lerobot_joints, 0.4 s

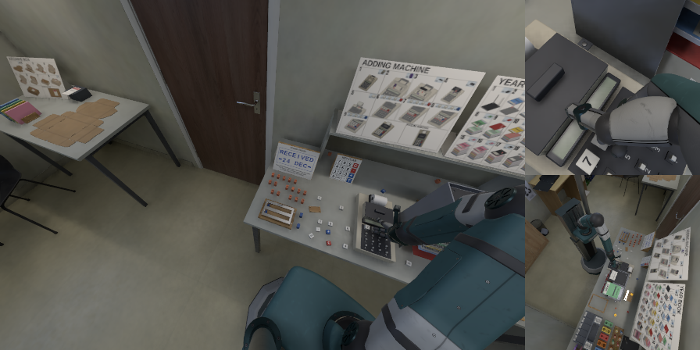R joints 7 42 123 -6 71, 524 -18 64, 16 55 -82, 36 -80 -47, 0, tips 64 45 113, 21 46 120, 6 38 105. Torso joints 708. Base. Camera -3 218 851, 46 36 -81, 62 -79 0
{"j1.pos": 6.8, "j2.pos": 42.3, "j3.pos": 123.4, "j4.pos": -5.9, "j5.pos": 70.7, "grip.pos": 0, "thumb_x.pos": 64.5, "thumb_y.pos": 44.7, "thumb_z.pos": 113.1, "index_x.pos": 20.5, "index_y.pos": 46.1, "index_z.pos": 120.4, "middle_x.pos": 5.7, "middle_y.pos": 37.7, "middle_z.pos": 105.4, "t1.pos": 708.3, "forward.pos": 0.0, "left.pos": 0.0, "turn_left.pos": 0.0}

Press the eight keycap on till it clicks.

{"j1.pos": 6.7, "j2.pos": 44.3, "j3.pos": 122.7, "j4.pos": -7.1, "j5.pos": 70.8, "grip.pos": 0, "thumb_x.pos": 63.8, "thumb_y.pos": 44.5, "thumb_z.pos": 113.6, "index_x.pos": 21.2, "index_y.pos": 53.9, "index_z.pos": 124.7, "middle_x.pos": 5.7, "middle_y.pos": 37.7, "middle_z.pos": 105.4, "t1.pos": 708.1, "forward.pos": 0.0, "left.pos": 0.0, "turn_left.pos": 0.0}
